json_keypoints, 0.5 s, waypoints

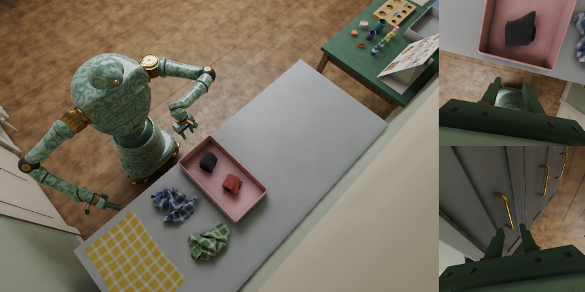R 435 -392 702, 65 39 -65, -70 -3 -71, 33. L 484 147 956, 20 0 -98, 0 -100 0, 45. Base. Camera 1086 -214 2322, -29 29 -91, 71 71 0
{"right": {"points": [357.1, -438.8, 780.0, 453.7, -391.1, 720.8, 416.5, -392.5, 682.9]}, "left": {"points": [459.5, 146.7, 1073.1, 483.6, 114.1, 955.5, 483.7, 179.5, 955.6]}, "base": [0.0, 0.0, 0.000]}

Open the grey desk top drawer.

{"right": {"points": [377.0, -433.8, 761.2, 473.6, -386.1, 702.0, 436.4, -387.5, 664.1]}, "left": {"points": [459.6, 146.7, 1073.1, 483.7, 114.1, 955.5, 483.8, 179.5, 955.5]}, "base": [-0.1, 0.1, 0.000]}
